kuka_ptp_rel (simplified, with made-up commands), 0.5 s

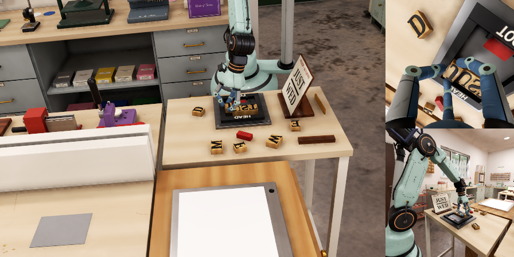R joints -9 3 117 -23 50 -79, 390 -5 52, 7 -26 -96, -21 94 -27, 32, tips 0 -17 142, 26 8 145, -27 9 145. Torso joints 172. Base. Camera 1793 238 904, -80 -22 -55, -20 97 -10

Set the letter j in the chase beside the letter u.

PTP_REL {A1 -0.23, A2 1.22, A3 0.91, A4 -0.81, A5 -1.86, A6 1.39}
GRIP(16.8)
SET_thumb({thumb_x 0.0, thumb_y -3.0, thumb_z 0.6})
SET_index({index_x 3.1, index_y 1.2, index_z 1.2})
SET_middle({middle_x -3.0, middle_y 0.5, middle_z 0.6})
